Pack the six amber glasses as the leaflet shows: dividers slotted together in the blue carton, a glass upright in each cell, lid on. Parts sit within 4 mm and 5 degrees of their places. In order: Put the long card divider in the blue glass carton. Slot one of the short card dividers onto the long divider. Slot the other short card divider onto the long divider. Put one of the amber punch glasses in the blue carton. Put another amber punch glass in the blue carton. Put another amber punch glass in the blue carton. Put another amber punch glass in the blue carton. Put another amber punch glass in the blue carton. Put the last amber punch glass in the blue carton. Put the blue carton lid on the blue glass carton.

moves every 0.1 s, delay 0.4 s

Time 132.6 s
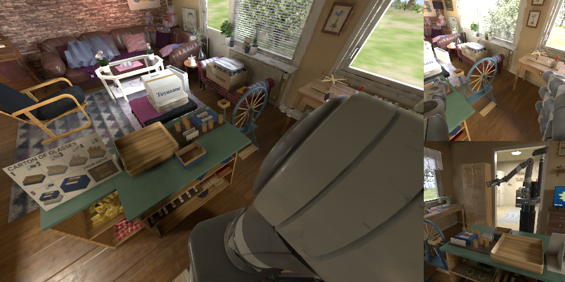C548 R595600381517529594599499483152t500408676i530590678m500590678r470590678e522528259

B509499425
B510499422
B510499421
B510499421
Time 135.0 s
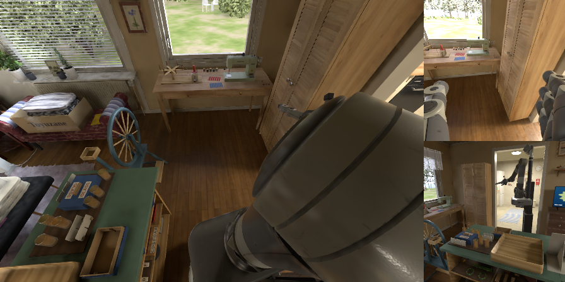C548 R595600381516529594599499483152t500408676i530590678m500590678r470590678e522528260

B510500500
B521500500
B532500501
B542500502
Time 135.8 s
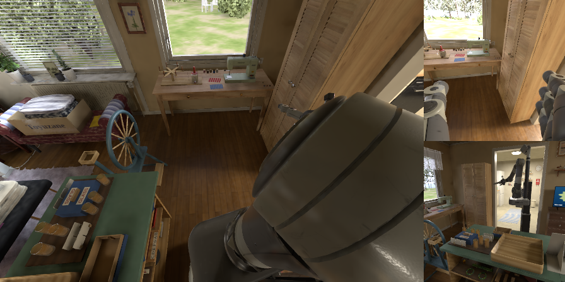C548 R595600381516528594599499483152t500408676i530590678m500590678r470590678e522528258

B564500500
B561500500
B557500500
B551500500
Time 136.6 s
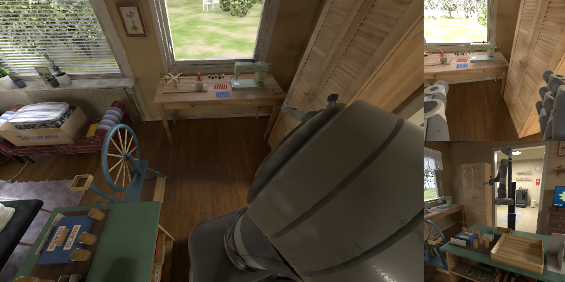C549 R596599377517528594599499483152t500408676i530590678m500590678r470590678e523527252

B502500499
B501500505
B502500513
B504500521
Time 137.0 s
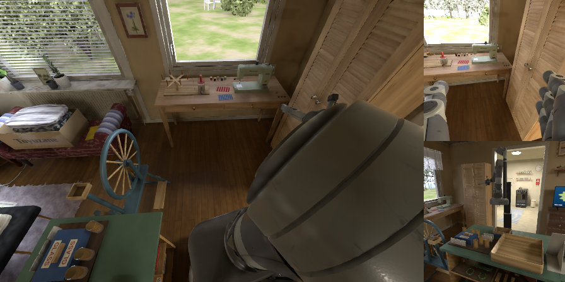C549 R596600377517529594599499483152t500408676i530590678m500590678r470590678e522527253

R500501500 B507500528
B508500534
R500500499 B509501541
B510501547
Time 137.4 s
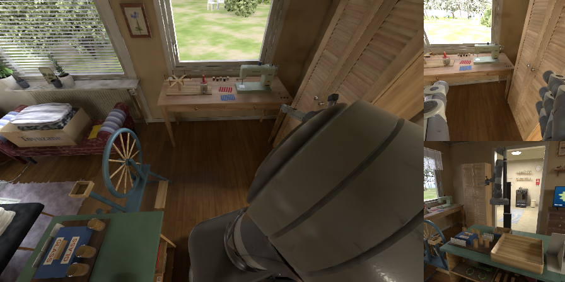C549 R596599377516529594599499483152t500408676i530590678m500590678r470590678e522527254

B512501551
B513501556
R500501499 B514501562
B514501566
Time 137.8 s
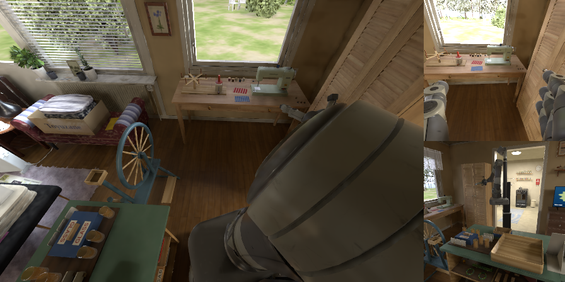C549 R596599377516529594599499483152t500408676i530590678m500590678r470590678e522527254

B515501569
B516502573
B517502576
B518502576
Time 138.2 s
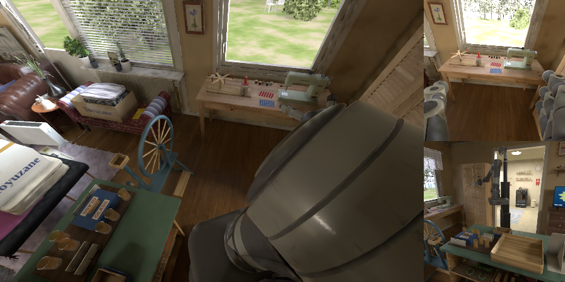C549 R596600377516529594599499483152t500408676i530590678m500590678r470590678e522527253

B518502578
B518502580
B518502580
B518502580
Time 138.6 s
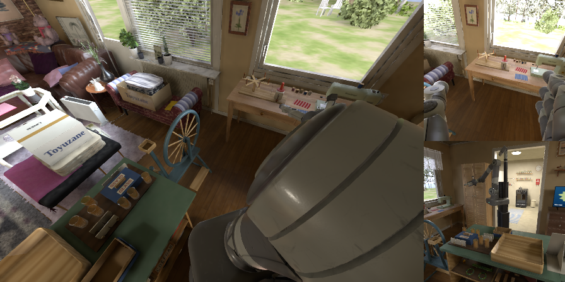C549 R596600377517529594599499483152t500408676i530590678m500590678r470590678e522527253

B517502580
B517502579
B517502577
B517502574
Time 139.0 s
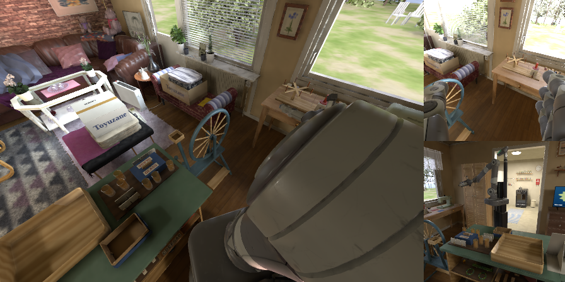C549 R595600378517529594599499483152t500408676i530590678m500590678r470590678e521527254

B516502572
B515502568
B514502564
B512502563
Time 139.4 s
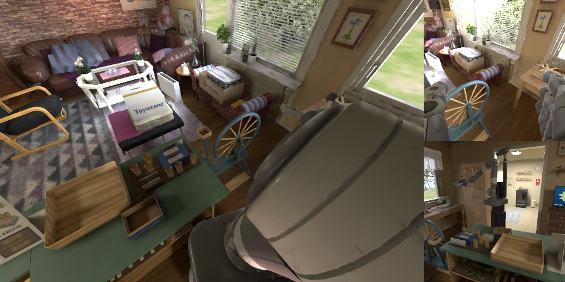C549 R595600378517529594599499483152t500408676i530590678m500590678r470590678e521527253

B510502560
B509502555
B509501547
B509501539
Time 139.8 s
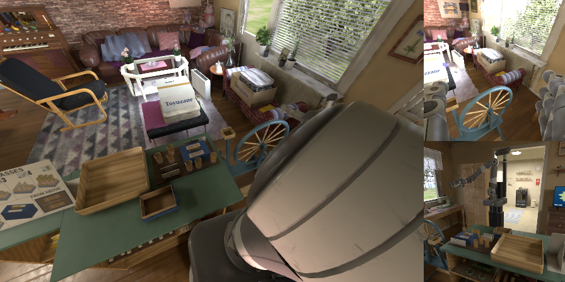C549 R595600377517529594599499483152t500408676i530590678m500590678r470590678e522527253

R500500498 B508501532
B507501525
R499499497 B505501519
B503501513
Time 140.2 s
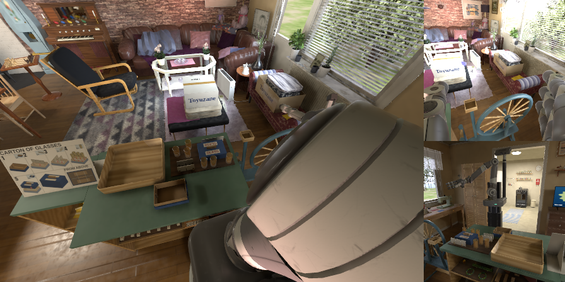C549 R595600378517529594599499483152t500408676i530590678m500590678r470590678e521527254

B501501507
hold
hold
hold
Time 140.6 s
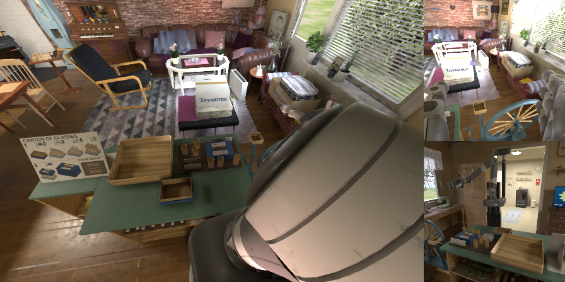C549 R595600378517529594599499483152t500408676i530590678m500590678r470590678e520527254

R498501499t500501500i500499500m500499500r500499500 B500500500
R496504503t500509500i500491500m500491500r500491500
R494509510499501500500t500512500i500488500m500488500r500488500
R491517519496502500500t500511499i500489499m500489499r500489499
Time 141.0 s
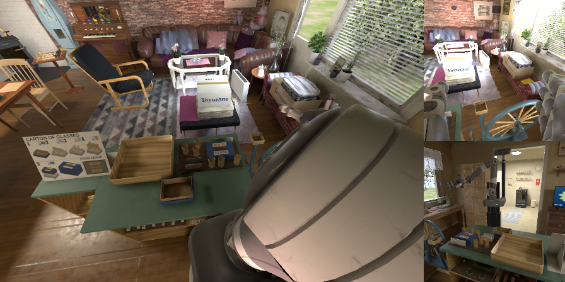C549 R594600378517529594599499483152t500408676i530590678m500590678r470590678e518528254

R486523525494504500500t500508499i500490499m500490499r500490499
R480525524490506501500t500507500i500489500m500489500r500489500
R475524519487508502500t500506500i500488500m500488500r500488500
R473521515485510502500t500507500i500488500m500488500r500488500
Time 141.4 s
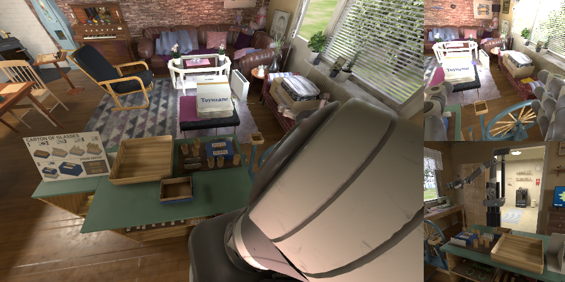C549 R591603382517530594598500482139t500418677i530579679m500579679r470579679e517528256

R476519513485510502500t500507499i500488500m500488500r500488500
R483516511488508502500t500508499i500488500m500488500r500488500
R489513508491506502500t500509499i500488500m500488500r500488500
R492513505492505502500t500510500i500488500m500488500r500488500
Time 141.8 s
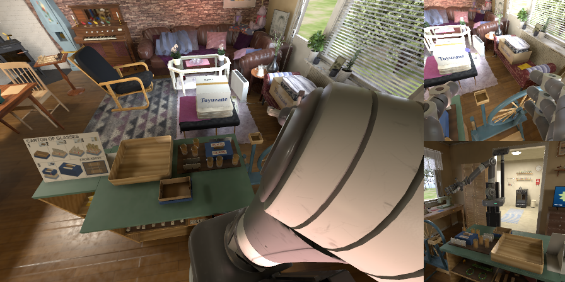C549 R581614392525546585596498473117t500426676i530566678m500566678r470566678e516527261

R494513505492505503500t500511500i500488500m500488500r500488500
R495513505492506503500t500511500i500488500m500488500r500488500e510500525
R496512505492506503500t500511500i500488500m500488500r500488500
R494512505490507504500t500511500i500488500m500488500r500488500
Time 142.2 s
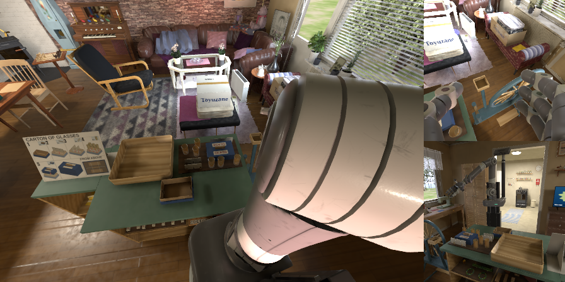C549 R579621396533562571592494462090t500436676i530549678m500549678r470549678e522526266

R487513508489508505500t500512500i500488500m500488500r500488500
R481517511487509505500t500512500i500488500m500488500r500488500
R478520513486510505500t500512500i500488500m500488500r500488500
R477522514487510506500t500512500i500490500m500490500r500490500
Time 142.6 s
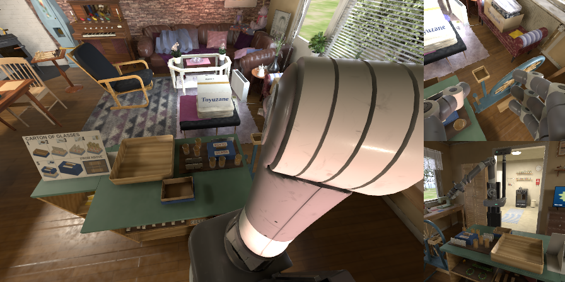C549 R577627399535571561589494455066t500447676i530537678m500537678r470537678e525526272

R477524514487511506500t500512500i500495500m500495500r500495500
R478525514487511507500t500512500i500496500m500496500r500496500e536525558
R477527515488511507500t500512500i500498500m500498500r500498500e530530559
R478528515489512507500t500512500
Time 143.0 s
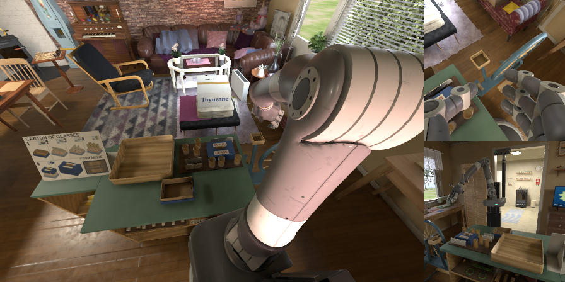C549 R568635404536584540583491444038t500461676i530522678m500522678r470522678e537528284

R477529515490513507500t500504499i500497499m500497499r500497499
R475530516490513507500t500501500i500499500m500499500r500499500e513542559
R473532518491514507500t500503499i500499499m500499499r500499499e517551558
R472534519492515507500t500509497i500496499m500496499r500496499e516558556
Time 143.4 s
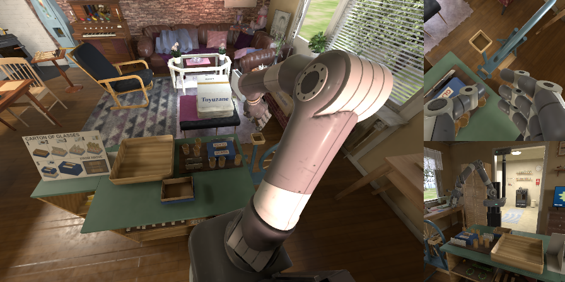C549 R559647410532593517573487433020t500474676i530517678m500517678r470517678e551537305

R472535519493515506500t500500501i500501500m500501500r500501500e510562553
R470536519495516505500t500502499i500499500m500499500r500499500e502563549
R469538520496516504500t500499502i500503501m500503501r500503501e495566546
R469538520496516504500e488568542
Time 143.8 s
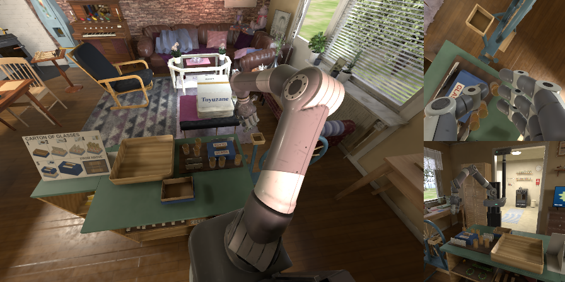C549 R547661418523597496558483420014t500479675i530516677m500516677r470516677e558553327

R470539520497517503500e481569537
R470539519498517502500e474569533
R471538518499513502500e469567528
R473537518499510501500e459564521
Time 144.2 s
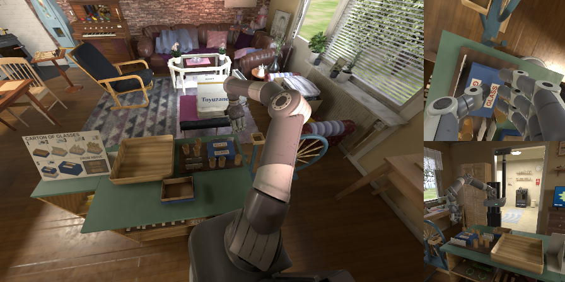C549 R534677427513597482538478410011t500481675i530516678m500516678r470516678e561578346

R478533514500506500500e457556515
R484527509501503500500e462544509
R492518503
R497511500
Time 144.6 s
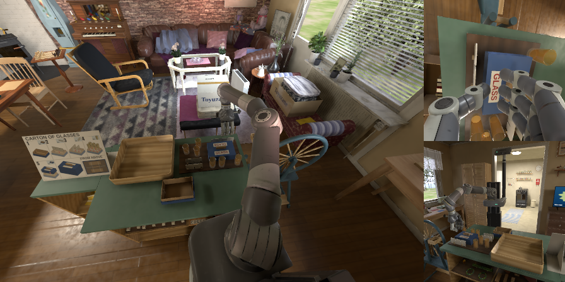C549 R520694436505597475518474405013t500481676i530517678m500517678r470517678e553605359

R499505499
R499501497e487513501
Re487511502
hold
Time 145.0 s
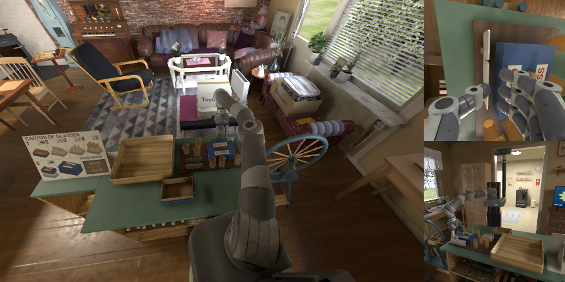C549 R514705440503596473513473405013t500481676i530517678m500517678r470517678e542622363

hold
R500504498
R500508499
R500511499
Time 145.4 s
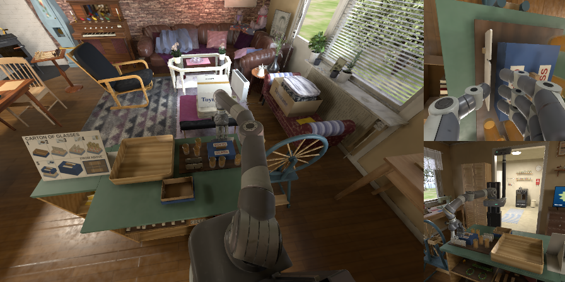C549 R514706441503597474513474404013t500481676i530517678m500517678r470517678e542624363

R500512498
R500511497
R500509496
R499507495
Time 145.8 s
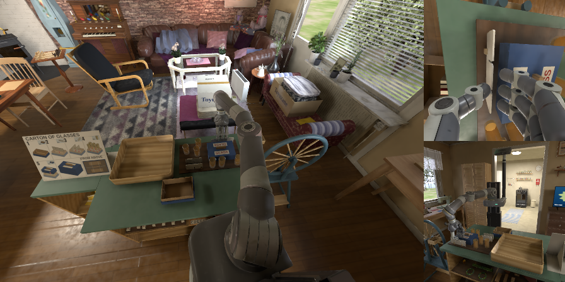C549 R514709442503597474513474404013t500481676i530517678m500517678r470517678e541626363

R500505495t500503500i500498500m500498500r500498500
Rt500506500i500495500m500495500r500495500
R501500494
Rt500506500i500495500m500495500r500495500
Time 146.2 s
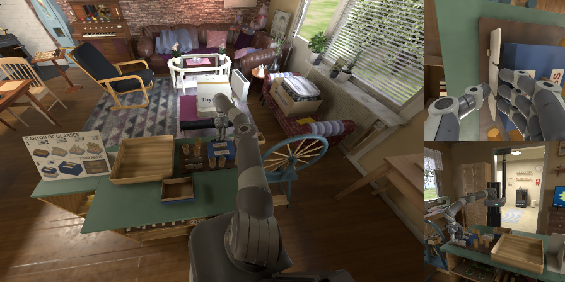C549 R514713442503596474513474404013t500481676i530517678m500517678r470517678e537629363

R500499494t500506500i500495500m500495500r500495500
R499500494t500502500i500495500m500495500r500495500
Rt500504498i500499499m500499499r500499499
R500496495t500511494i500496497m500496497r500496497
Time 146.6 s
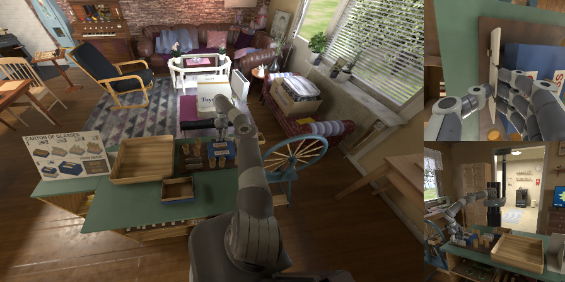C549 R514714442504597474513474404004t500486676i530513678m500513678r470513678e538630363

R500491495t500518491i500493496m500493496r500493496
R500486496t500519490i500491496m500491496r500490496
R500483496
R497479493m500491496
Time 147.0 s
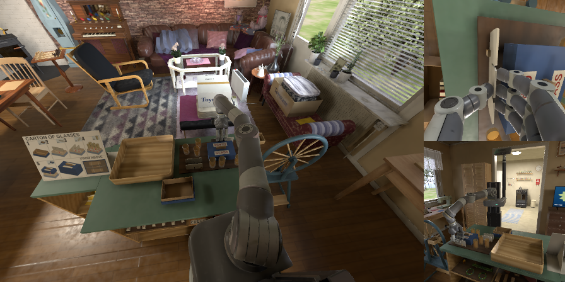C549 R514714442504597474513474404000t500487677i530511678m500511678r470511678e539629363

R494474491i500491496
R490474487
R485477483501500500500
R479480479
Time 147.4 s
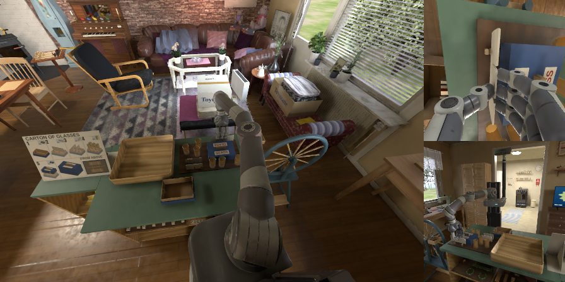C549 R514708441504597475513474404000t500489675i530510677m500510677r470510677e541626363

R475482476501500501500
R471486471501500501500e503490498
R468488467501500501500e502494499
R466491465501500501500
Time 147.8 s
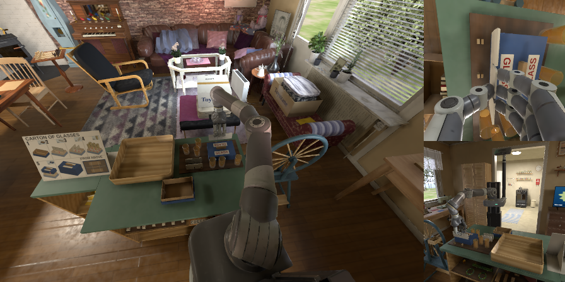C549 R509697436504597476513476404000t500489675i530510677m500510677r470510678e548617362

R465493463501500500500
R464495461501500500500
R465497460501500501500e493495501
R467499460501500501500e494498501
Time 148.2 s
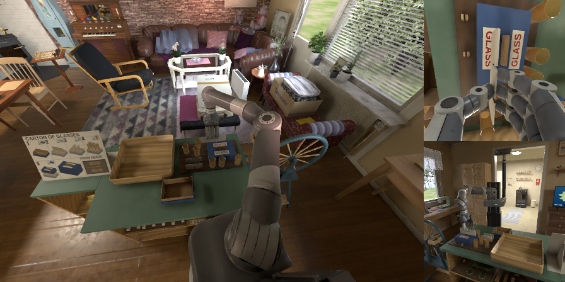C549 R495690423503598479514478403000t500489675i530510677m500510677r470510678e555609359

R469500459502500501500e492497502
R469499458502500501500e490496502
R470500457501500501500e488495502
R472500457501500501500e487494502
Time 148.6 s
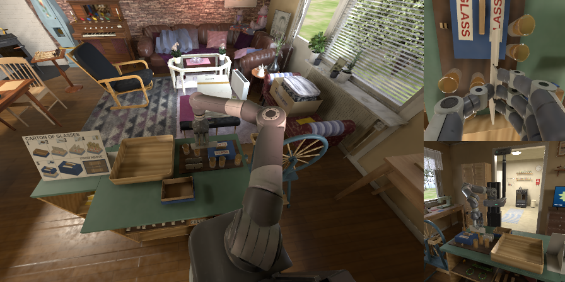C549 R480688406503598481514481403000t500489675i530510677m500510677r470510678e556602357

R473501456502500501500e486496503
R474502455e485497503
R475502454501500500500e483497503
R476503454502500500500e481498504
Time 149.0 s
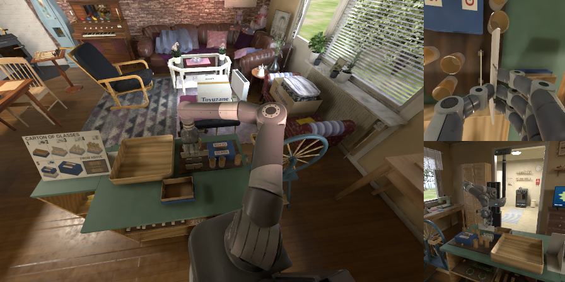C549 R465688385502599485514485402000t500489675i530510677m500510677r470510678e553596356

R477505454502500501500e480498504
R479507455501500501500e478500504
R481510459e478502504
R485512467e480507505
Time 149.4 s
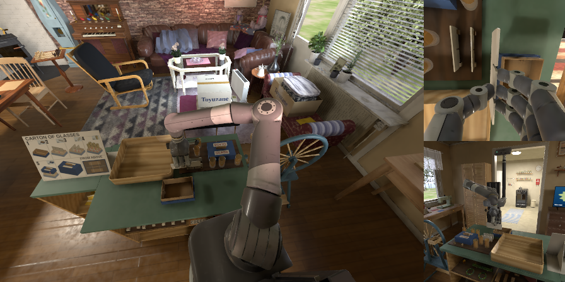C549 R456689368502599488514488402000t500489675i530510677m500510677r470510678e549592356

R490513477e485511506
R494513487500500501500e490512505
R498512494e495512504
R500507497e498509503
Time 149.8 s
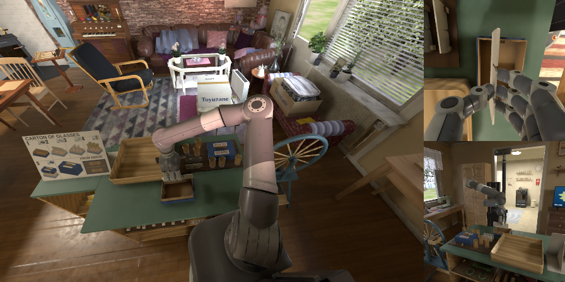C549 R447693349502599490514489402000t500489675i530510677m500510677r470510678e541590357

R500502499e500508503
hold
hold
hold
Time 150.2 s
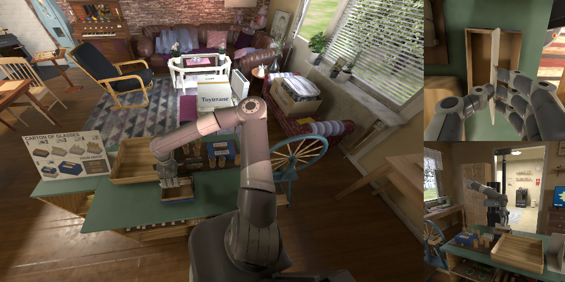C549 R445698344501599490514489402000t500489675i530510677m500510677r470510678e536592358

hold
hold
R500501498
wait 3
R501502499499500499500
R501504499498499499500
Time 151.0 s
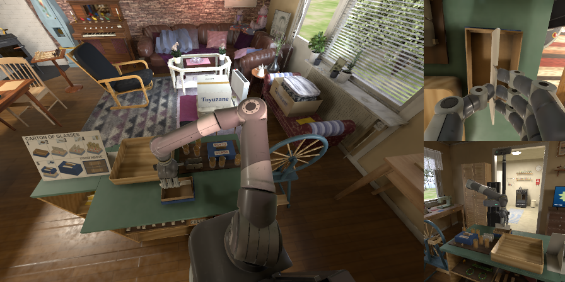C549 R445698344501599489514489402000t500489675i530510677m500510677r470510678e536593359

R500505499497499499500
R500506499496500499500
R501506499
R501506499
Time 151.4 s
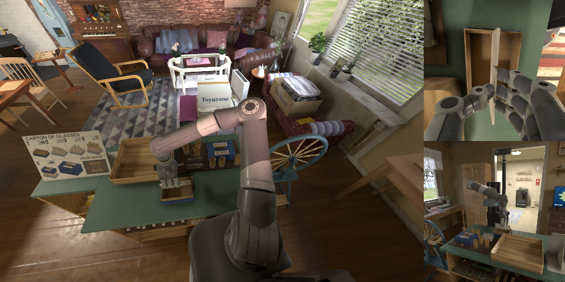C549 R445698344502599488514488402000t500489675i530510677m500510677r470510678e536593359

R500506498
R500506499
R500506499
R500506498
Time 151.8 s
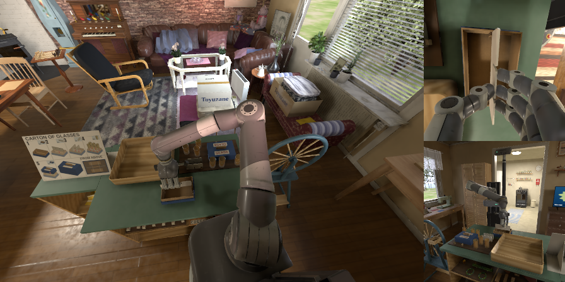C549 R445701344503599484514484402000t500489675i530510677m500510677r470510678e536596359

R500506498
R500506499e499512503
R500506499
R500506499
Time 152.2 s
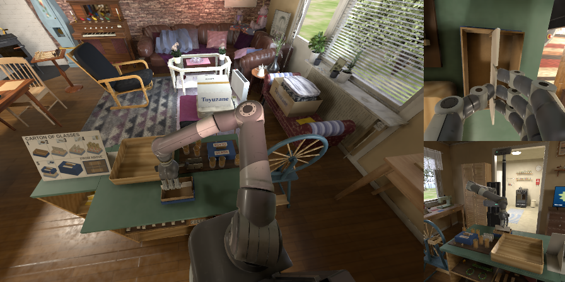C549 R445703344503599484514484402000t500489675i530510677m500510677r470510678e535597360

R500506499
R500506499
R500506499
R500506499
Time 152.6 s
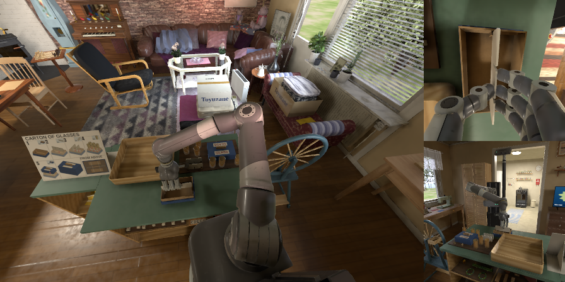C549 R445706344503599484514484402000t500489675i530510677m500510677r470510677e535600360

R500506499
R500506499
R500506499
R500506499
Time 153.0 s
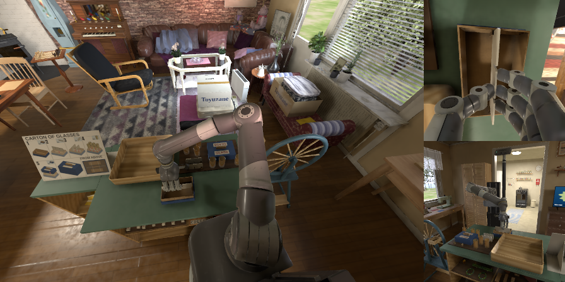C549 R445708344503599484514484402000t500489675i530510677m500510677r470510677e535601361

R500506499
R500506499
R500506499e500513503
R500506499e501513503
